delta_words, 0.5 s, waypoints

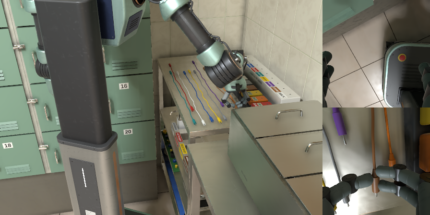R 312 731 1289, 11 99 3, 99 -11 6, 4, tips 0 -13 130, 12 8 131, -12 10 131. L -425 1034 1403, 2 99 15, 94 3 -34, 126, tips 0 75 145, 12 -74 147, -12 -74 147. Base. Camera 1641, -1 49 87, 100 3 0

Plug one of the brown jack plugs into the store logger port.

R left 2 up 40 away 23 tipaway 20 cw 14 tipleft 19 close 4t500509494i500493496m500492495 L right 0 B500500500
